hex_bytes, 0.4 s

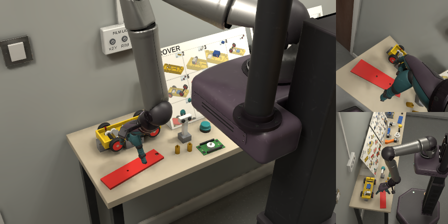R -118 805 934, -1 100 1, -66 -1 75, 73, tips 15 -13 123, 15 106 124, 6 44 74, -10 40 67, -21 39 60. Base. Camera 884, 0 57 82, 100 1 0

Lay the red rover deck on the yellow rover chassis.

80D7FC8B28008008007FB8048E681280171C8198008008008028027F3800800800800800800
